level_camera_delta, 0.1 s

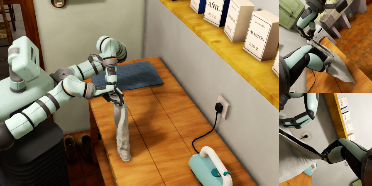R -51 746 950, 64 76 -14, 75 -57 32, 0, tips 10 36 103, 16 47 106, 3 42 104. L -96 792 1083, 1 100 -1, -32 1 95, 2, tips 14 -34 102, 17 -49 105, 4 -49 105. Camera 1924, 2 59 81, 100 -4 0

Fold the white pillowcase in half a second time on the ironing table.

R474486490499501504500t505517493i501486494m500498499 L475487491500500500498t501486494i500513495m499505498
